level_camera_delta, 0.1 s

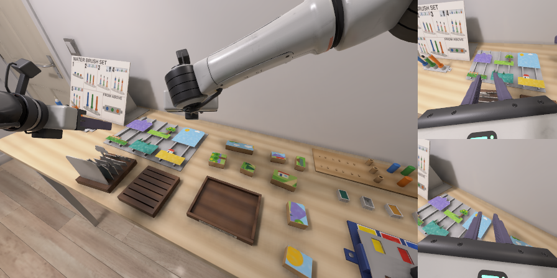R -48 243 474, -4 58 82, 100 1 4, 33. L -334 258 396, 8 64 76, 99 0 -10, 36. Base. Head -12 38. Camera 1270, 0 62 79, 100 0 0

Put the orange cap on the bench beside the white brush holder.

R500500500500500500500 L500499499500500500500 B500500425
